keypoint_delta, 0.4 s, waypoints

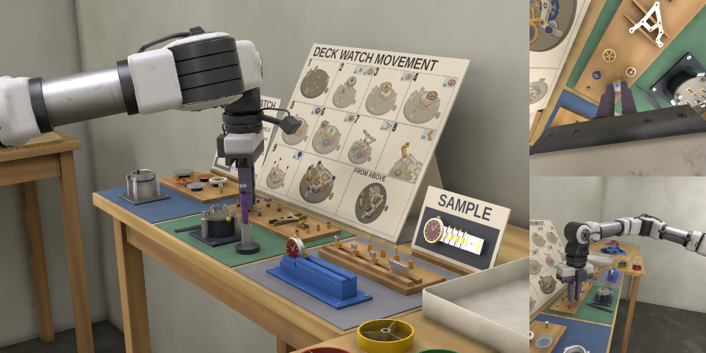R -50 409 1452, 0 100 1, -17 0 -99, 12. Base. Camera 1281, -1 25 97, 100 5 0

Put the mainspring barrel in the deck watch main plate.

R499502500498500489502500512
